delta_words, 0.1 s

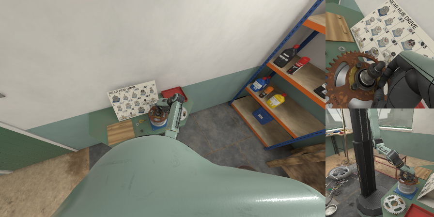R -9 849 518, 0 100 1, -84 0 54, 0, tips 22 41 129, 25 69 131, 8 52 81, -14 48 73. Base. Head -14 58. Camera 993, 0 84 54, 100 0 0

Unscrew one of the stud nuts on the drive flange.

R left 1 ccw 15t501508496i502491495m500500497r500501498 B500500500
